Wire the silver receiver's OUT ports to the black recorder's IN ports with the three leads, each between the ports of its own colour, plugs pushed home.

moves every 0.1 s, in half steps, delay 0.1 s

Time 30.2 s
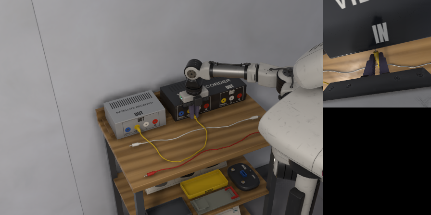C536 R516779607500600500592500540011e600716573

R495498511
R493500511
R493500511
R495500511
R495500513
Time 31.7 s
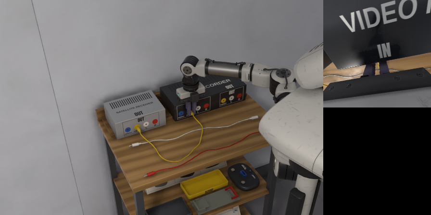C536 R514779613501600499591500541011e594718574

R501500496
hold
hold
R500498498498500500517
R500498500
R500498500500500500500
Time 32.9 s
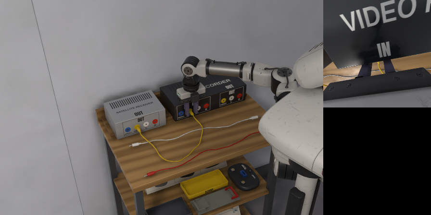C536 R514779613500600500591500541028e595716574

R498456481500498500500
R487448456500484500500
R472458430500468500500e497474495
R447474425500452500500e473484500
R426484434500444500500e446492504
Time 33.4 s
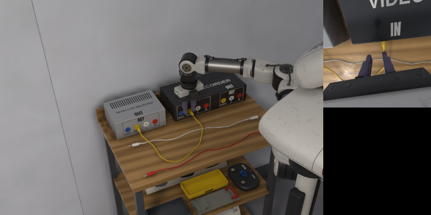C536 R510770603500600501584500554028e596712573

R416492444498438500500e433502506
R416494453500438500500e427506504
R417496457500438500500e426508502
R417498461500438500500e420508499
R416498463500438500500e421508495
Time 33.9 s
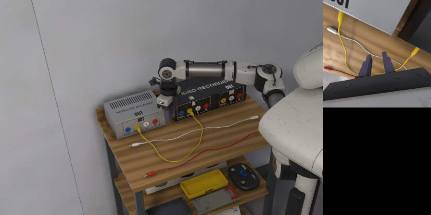C536 R489768590500600500544500590028e580712574

R416498463500438500500e420508490
R413500460500438500500e417508486
R411504458500438500500
R415510459502444500500
R424516463502452500500
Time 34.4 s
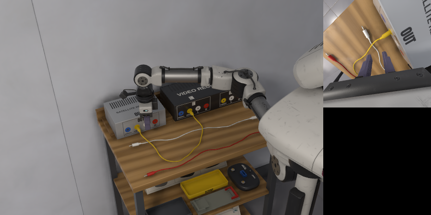C536 R467768579500600500491500600028e559714571

R443522471502468500500
R462526479500484500500
R482520490
Re498496498
hold
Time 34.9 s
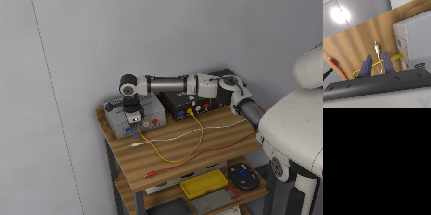C536 R456773574500600500471500596028e546719567

hold
R500516500
R500534500
R500550502
R500554502
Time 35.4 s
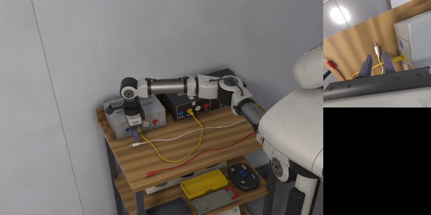C536 R456777574500600500472500596028e546719567

R500546500
R500532500
R500518500
hold
R500502500
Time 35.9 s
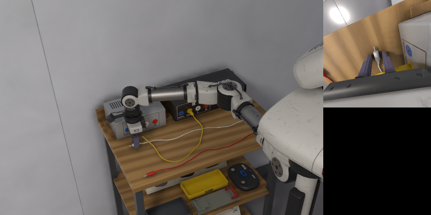C536 R456786574500600500472500596028e546725567

hold
R500500500500500500472
hold
hold
hold
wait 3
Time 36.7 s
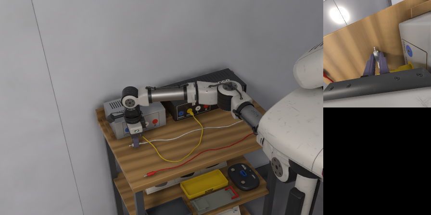C536 R456786574500600500472500596011e546725567

hold
R502478502e506482499
R505458503500504500500
R507450506500522500500
R507460506500540500500
R510464508500554500500e514476501
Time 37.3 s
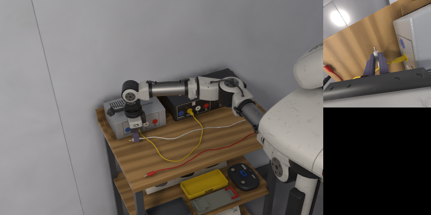C536 R457778575500600500485500599011e547720567

R516466510500560500500e514478503
R522472513500562500500e521478505
R524478513500560500500e525482506
R528484514500560500500e525486508
R529488515498562500500e527492508
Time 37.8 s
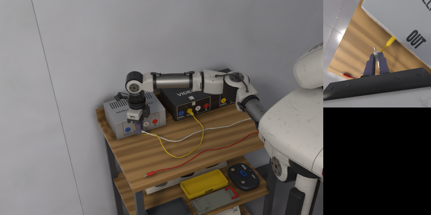C536 R462772578500600501533499594011e551716568

R529494517498562500500e531490507
R529498519500562500500e529490507
R528506521500560500500e525496508
R525512524500560500500e523502507
R517520524500554500500e513506505
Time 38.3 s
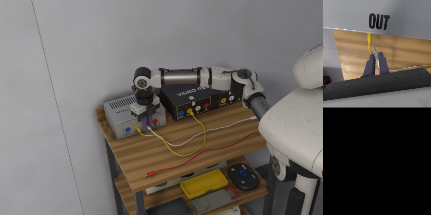C536 R470772583500600500580500559011e559714571

R509526523500546500500e505508503
R500532520500528500500e498514502
R495534521e494518501
R495524513e492514500
Re498502500
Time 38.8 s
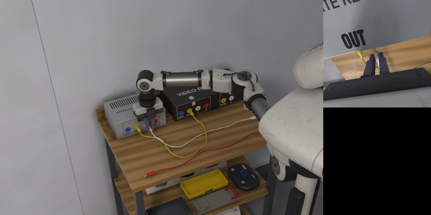C536 R470778588500600500592500540011e559717571

hold
hold
R500500502
R497500505
R494500507
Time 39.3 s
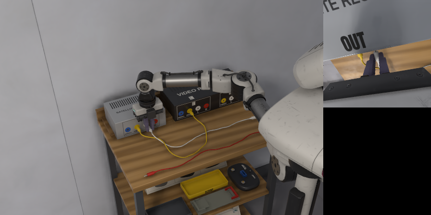C536 R470779588500600500591500541011e559717571

R494500509
R493500511
R495500511
R495500511
R493500513
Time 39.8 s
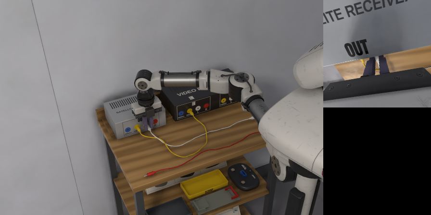C536 R469779591500600500591500541011e557718571

R493498513
R493498513
R493498515502500502500
R492498517
R490498516
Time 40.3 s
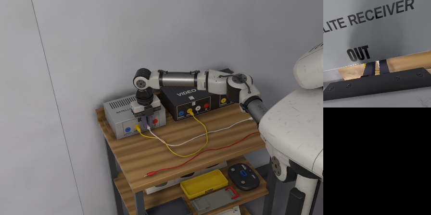C536 R468779593501600499591500540011e555719570

R493498513
hold
hold
R497500503
R498500498
hold
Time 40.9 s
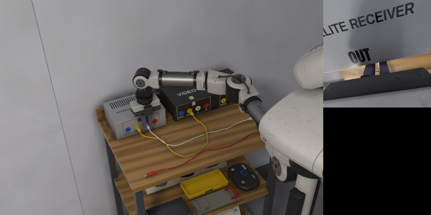C536 R468779593501600499592500540011e554719570

R500498498
hold
hold
R498498500500500500517
hold
hold
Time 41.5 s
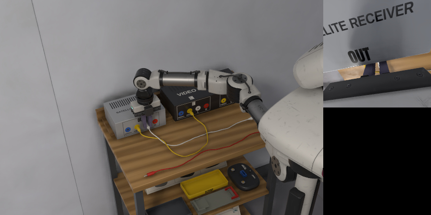C536 R468779593500600500592500540011e555719570

hold
hold
hold
hold
hold
R505478495
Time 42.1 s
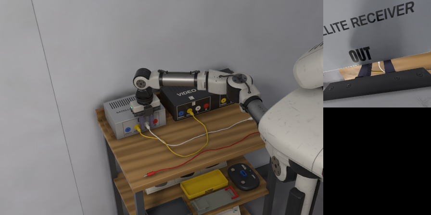C536 R467779593500600500591500540028e555719570

R517456487500502500500
R548448476500514500500e557460509
R585460470500528500500e593458515
R617474483500542500500e622464515
R633484503498552500500e634472507
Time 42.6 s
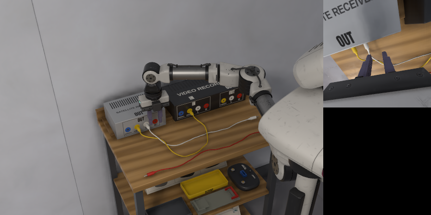C536 R479769588499600501596500528028e566712572

R641494521498560500500e633478499
R641496529498564500500e632480488
R640498533498566500500e625484481
R638498535498568500500e619488473
R638498535498568500500e615486464
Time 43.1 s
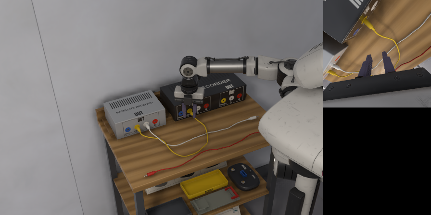C536 R514768594499600501597501475028e599706571

R638498535500568500500e608484456
R640498535500566500500e601482451
R638498535498564500500
R638502533498562500500
R636504532500560500500e578494446
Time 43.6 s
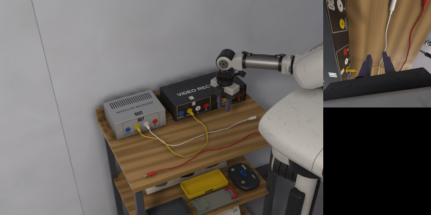C536 R550767603499600500566501425028e626703560

R625510530500552500500e564496451
R605516525500540498500e550502460
R576528517500526498500e534510475
R549530511500514500500e521514486
R521520505e510508494
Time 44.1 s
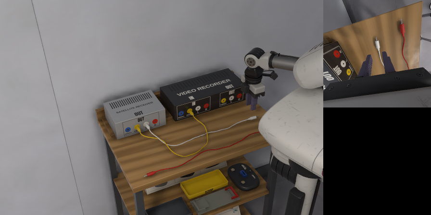C536 R576772609500600501535501406028e642703549

Re502502498
hold
hold
hold
R500500500
R500508498
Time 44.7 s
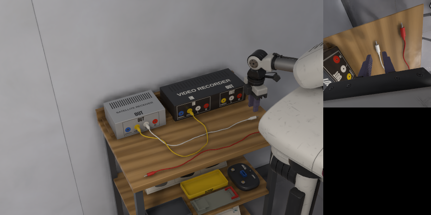C536 R578773610499600500534501406028e643704548

R500524498
R500544500
R500554500
R500552498
R500540500
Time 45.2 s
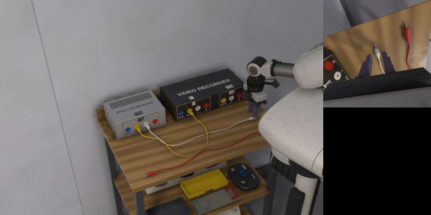C536 R578782610499600500534501406028e644708549

R500526500
R500514500
hold
hold
R500500500500500500472
hold
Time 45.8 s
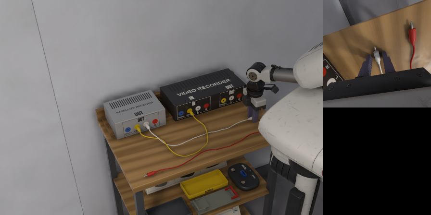C536 R578787609499600500534501406028e644712550

hold
hold
hold
hold
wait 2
R498478502e494480499
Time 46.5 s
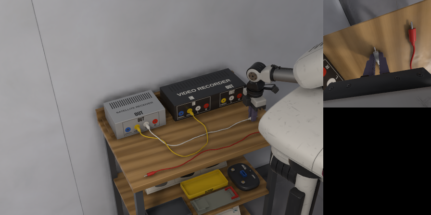C536 R578787609499600500534501406011e644712550

R492456500500496500500
R480440500500478498500
R466444498500460498500
R449454499500446500500
R439468497498442500500
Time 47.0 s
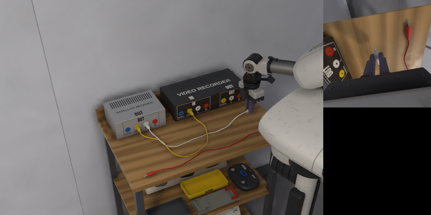C536 R571775609500600501556501417011e640707551

R433480495498440500500e461496530
R431486497500440500500
R433490497500440500500
R435494498500440500500
R435496498500440500500
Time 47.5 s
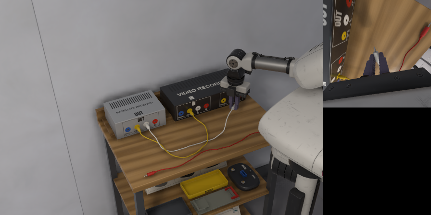C536 R556771609500600500588500452011e632707558

R435498498502440500500e457506527
R433500497502440500500e453506526
R433502499500440500500e449510528
R430506501500440500500e444514529
R429510505500440500500
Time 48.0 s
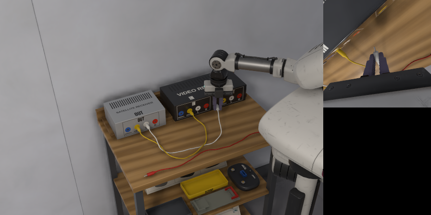C536 R539771608500600500600500504011e620710565

R435520508500446500500
R444530512500456500500
R463536518502474500500
R480536518
R495522513
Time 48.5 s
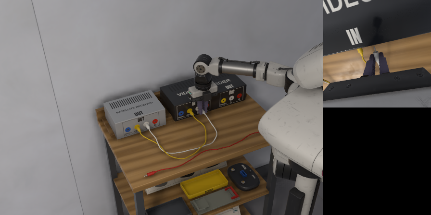C536 R525777611500600500592500540011e607716571

R499510504500500500500
R500500500
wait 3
R500500502
R499500504
R496500507
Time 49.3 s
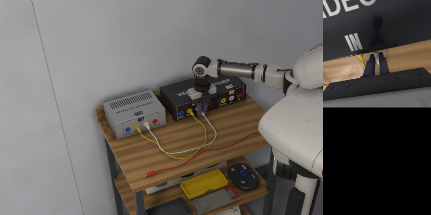C536 R525779612500600500592500540011e606718572

R496500509
R495500511e489494502
R495500511
R493498511
R493498511
